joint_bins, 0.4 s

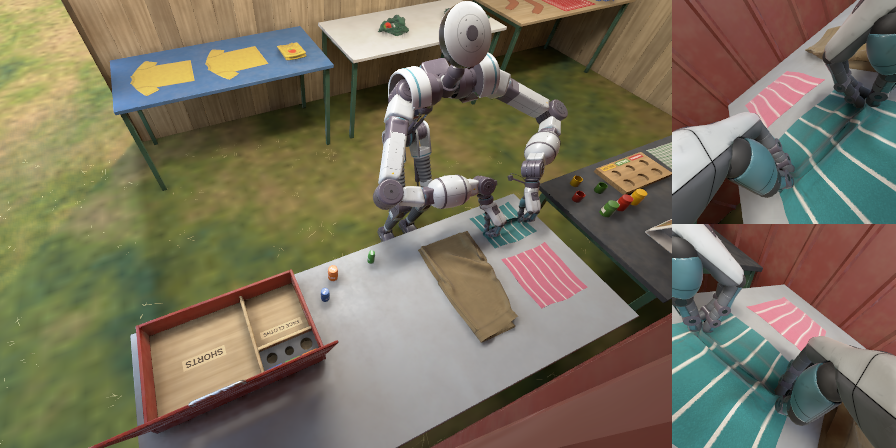R joints 82 35 -84 117 26 -78 74, 629 13 21, 0 0 -100, 98 18 0, 0, tips 22 49 153, 30 68 154, 6 67 154. L joints 66 59 -63 121 33 -63 52, 633 211 22, 0 1 -100, -98 22 0, 0, tips 23 -48 154, 32 -65 155, 6 -59 154. Torso joints 468. Base. Camera 1280 -1078 1369, -57 25 -78, 39 92 0

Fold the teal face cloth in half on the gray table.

131 129 132 133 134 122 126 1 128 128 128 128 128 128 128 128 128 132 130 131 133 135 122 127 0 128 128 128 128 128 128 128 129 128 128 128 128 128
